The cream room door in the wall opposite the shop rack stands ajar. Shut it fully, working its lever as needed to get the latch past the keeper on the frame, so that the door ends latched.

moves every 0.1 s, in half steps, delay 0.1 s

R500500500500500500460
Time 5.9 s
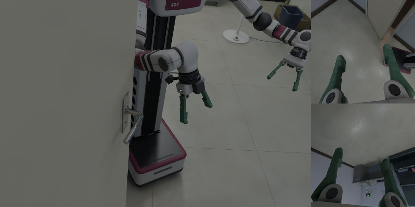C542 R552665418533592477577489563100e494641467 L653678487461573444413490548100e643646567

R503504498499504498500
R509508496497508492500
R517514493495514486500
R522520489493518483500
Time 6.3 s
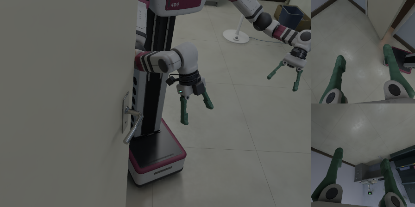C542 R553666417535590474579487560096e494642468 L653678487461573444413490548100e643646567

R519526486493522480500
R520526483492524476500
R519526481493524473500
R516526481494524472500
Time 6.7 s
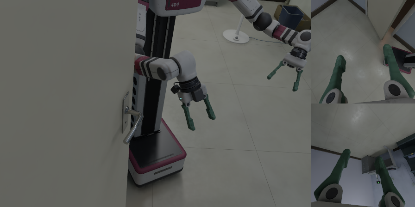C542 R558672414544582463585476547062e494648472 L653678487461573444413490548100e643646567

R510526480496524471500
R507526480496522471500
R506524478496520471500
R503522478495520469500
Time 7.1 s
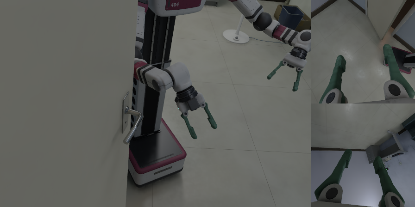C542 R561677409553570452585458533060e492654478 L653678487461573444413490548100e643646567

R499522478496520468500
R496522478498520470500
R495518476498522470500
R492518476498522470500
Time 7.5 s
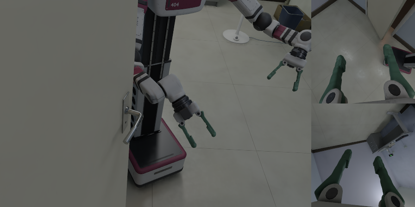C542 R560682404560555442577439521060e490658482 L653678487461573444413490548100e643646567

R491514477497522472500
R487512479497524472500
R489510481497524472500
R490508483497524472500
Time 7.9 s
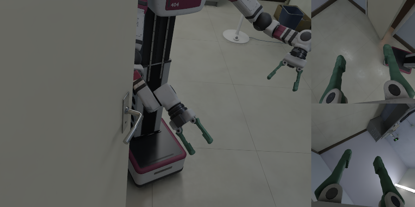C542 R558686399559541431564424509060e491661486 L653678487461573444413490548100e643646567

R488508484500526473500
R487508485501526474500
R488506487499528476500
R486504488501528477500
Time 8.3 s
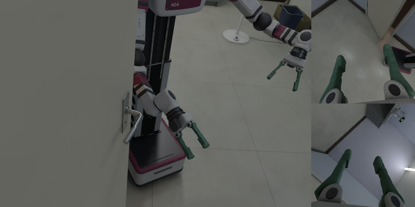C542 R556687395552530420548412498060e494663489 L653678487461573444413490548100e643646567

R485502489502530479500e529506516
R480502490503532480500e535506517
R480502490504532482500e529504513
R480498490503532483500
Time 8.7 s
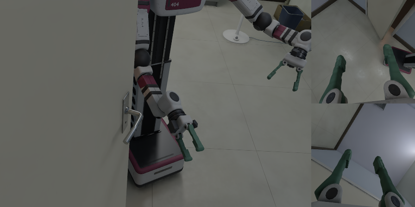C542 R552688393536524410531406487060e500664492 L653678487461573444413490548100e643645567

R480494493503532483500
R476492495504532482500
R475490496504532482500
R476488498504532482500
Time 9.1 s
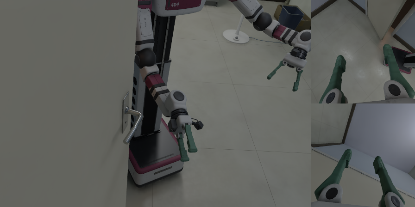C542 R547686391517523404513403479060e506664494 L653678487461573444413490548100e643646567

R476484498504532482500
R476484501507532482500
R473484500507532482500
R474484502507532482500
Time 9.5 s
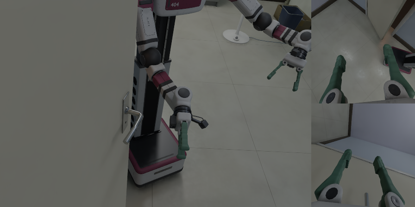C542 R541683391497527404494404473060e511663494 L653678487461573444413490548100e643646567

R472482503505532484500
R471480504504532482500
R471480504504534482500
R471480504505534484500
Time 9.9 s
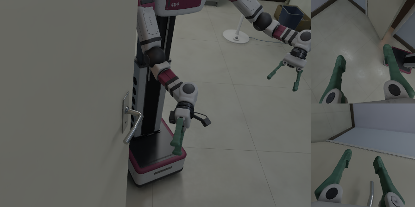C542 R535680392478533408474407473060e515661493 L653678487461573444413490548100e643646567

R469478505505532484500
R466476505505532484500
R466476505505534484500
R468476506503534483500
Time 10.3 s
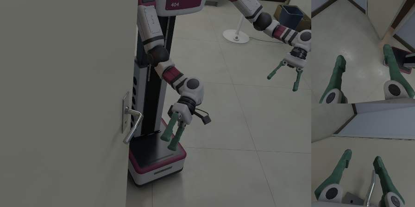C542 R528674393461540417456413479060e518658490 L653678487461573444413490548100e643646567

R467476509501534484500
R467476509501532484500
R466478508503532483500
R466478508504534485500
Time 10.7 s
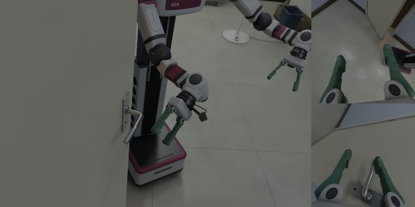C542 R520669394447547430441420490060e520653485 L653678487461573444413490548100e643646567

R467478509504534485500
R467480509501534484500
R467482512501534484500
R467482512501532484500
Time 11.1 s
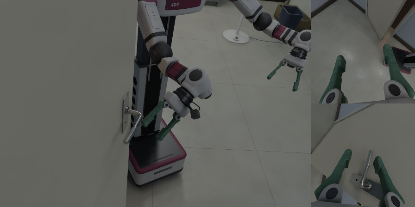C542 R513665396437555446431428506060e520647479 L653678487461573444413490548100e643646567

R468484511501530484500
R473488510501526487500
R480492507501518492500
R486496505501512494500
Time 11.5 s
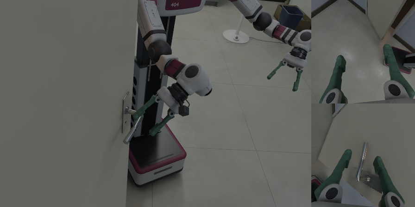C542 R506662399433563460427435521060e518642474 L653678487461573444413490548100e643646567

R492496503500508497500
hold
R500500500
hold
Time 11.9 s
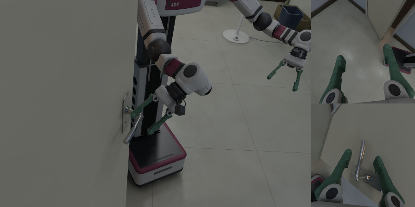C542 R505661399433564463426437524060e518641472 L653678487461573444413490548100e643646567

R500500500500500500460
R491508494500500500460
R478522484500500500460
R469530478
R467530475499500498460
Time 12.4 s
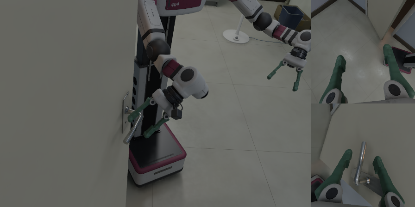C542 R502665397432564463427436524054e517640471 L654678487461573444413490548100e643646567

R473524480499500498460
R486512488500500500460
R495504496500500500467
R500500500
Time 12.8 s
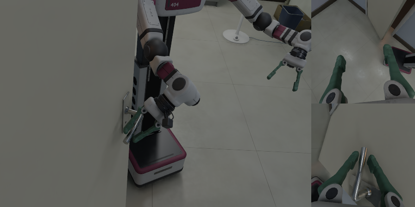C542 R497669393433564464427437525020e514639470 L653678487461573444413490548100e643646567

hold
hold
hold
hold
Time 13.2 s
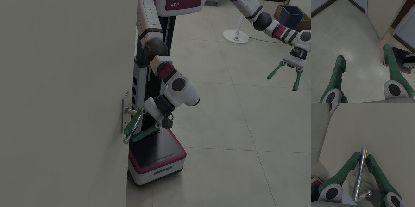C542 R497669393433564464427437525016e514639469 L653678487461573444413490548100e643646567

hold
R501496502
hold
hold
R495496506502498499500
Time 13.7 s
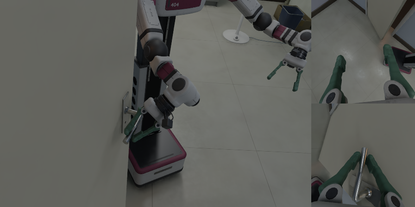C542 R497669393433564464427437525016e514639469 L653678487461573444413490548100e643646567

R485498511503496498500
R470502517508492497500
R457508522514490495500
R443516527521490495500
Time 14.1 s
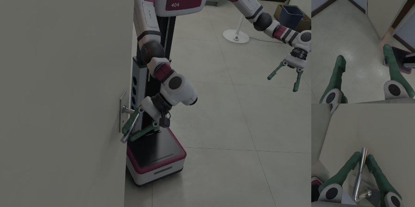C542 R494669394434565463425437522016e510643471 L654678487461573444413490548100e643646567

R434524528525488494500
R428530530528486494500
R425534533530488493500
R425534533531488495500
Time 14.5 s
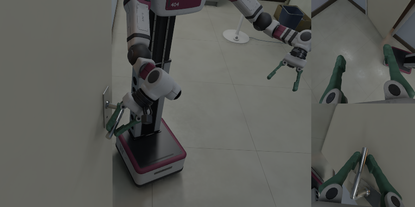C542 R481672399440573467422438506016e498648473 L653678487461573444413490548100e643646567

R425536533532488496500
R426536534534488495500
R426534534532490496500
R424534536533490498500
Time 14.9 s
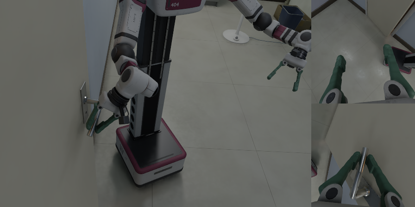C542 R464677404445580477420441486016e483649474 L653678487461573444413490548100e643646567

R424534536533490498500
R434530531529490499500
R446524527522492499500
R458518524513494498500 L500498503
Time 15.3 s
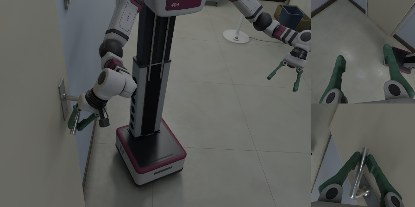C542 R449681409447584489422446468016e472647475 L654678487461573444413490548100e643646567

R465514520509496498500
R473514517507498500500
R479512515504498499500
R482508513499498498500
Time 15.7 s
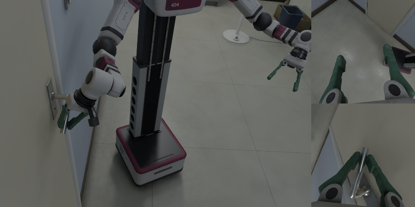C542 R441682410447584490424448462016e467646476 L654678487461573444413490548100e643646567

R486502508490498497500
R488494504479500498500
R490488500472500498500
R493484500468500496500
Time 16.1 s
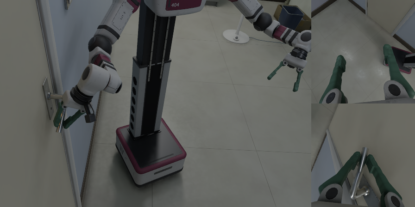C542 R439680409448583480424444467016e461646480 L654678487461573444413490548100e643646567

R494482499466500498500
R496482501466500498500
R496480501466500498500
R495484504470500497500
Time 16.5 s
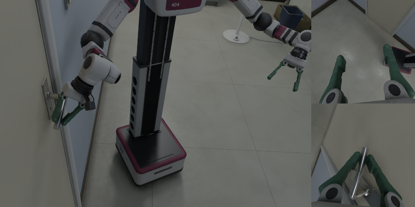C542 R439673407449575458423438483016e452647487 L654678487461573444413490548100e643646567

R495488504476500498500
R495496504483502497500
R494498505489502498500
R494496505
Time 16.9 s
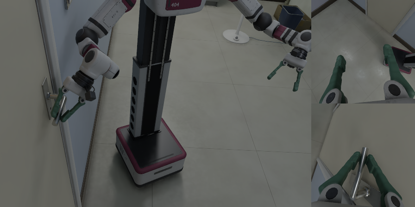C542 R439669406450567444423437494016e447648493 L654678487461573444413490548100e643646567

hold
hold
R500496503
R505496504 L497498502
R508496504
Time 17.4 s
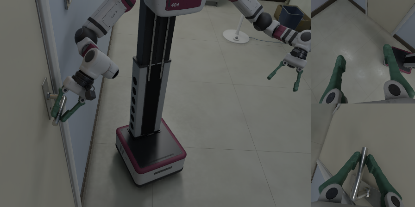C542 R439669406451566443422437495016e446648494 L654678487461573444413490548100e643646567

R511496505
hold
hold
R511496504
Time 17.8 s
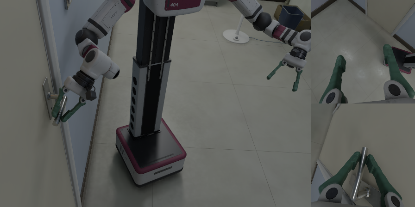C542 R439669406450566443422437495016e448648494 L653678486461573444413491548100e643646567

hold
hold
hold
R505496504497502500540
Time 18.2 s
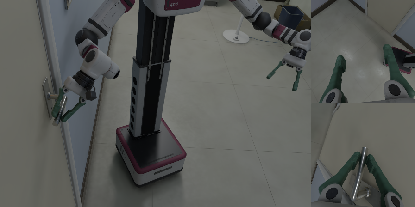C542 R439669406450566443422437495016e448649494 L653678487461573444413491548100e643646567

R501496502497502500540
R501496502497502500540
R503496500497502500540
R507492502498502501540
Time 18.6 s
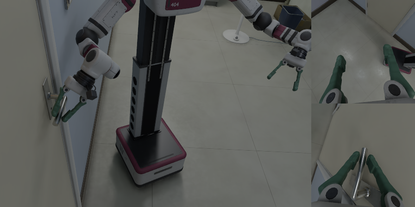C542 R440668406450565443422437496023e448648494 L654678487461573444413490548100e643646568

R513484501
R526472501
R538462502 L500500500
R554456503
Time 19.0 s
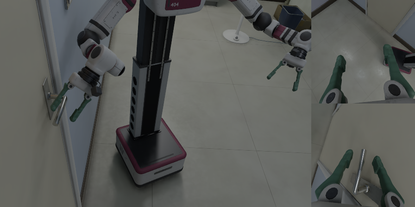C542 R444664407450565443423437497058e449649492 L653678487461573444413490548100e643646567

R564456503
R563462501
R556470499
R543480498
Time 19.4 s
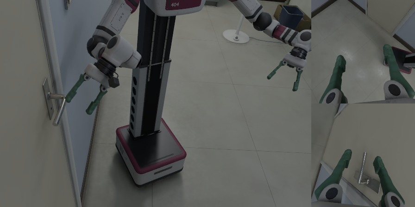C542 R458655407450564443423437497060e459651485 L654678487461573444413490548100e643646567

R528488502
R513494501
R503498500
hold
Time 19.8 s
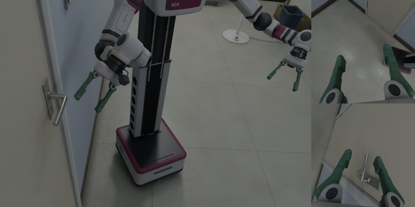C542 R463652407449565443423437497060e467652482 L653678487461573444413490548100e643646567

hold
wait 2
R499502498 L500500500
hold
hold
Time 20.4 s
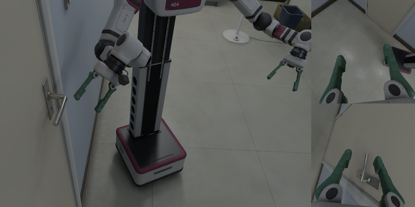C542 R463653407449565443423437497060e467652482 L653678487461573444413490548100e643646567

hold
hold
R500500500
hold
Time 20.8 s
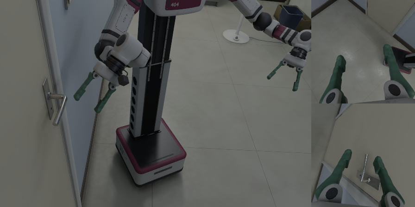C542 R463653407449565443423437497060e467652482 L653678487461573444413490548100e643646567

hold
hold
hold
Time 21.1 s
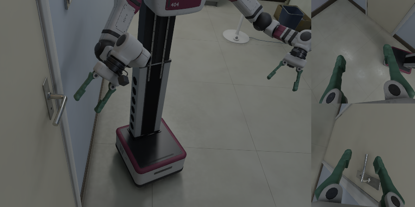C542 R463653407449565443423437497060e467652482 L653678487461573444413490548100e643646567

hold
hold
hold
hold
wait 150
done
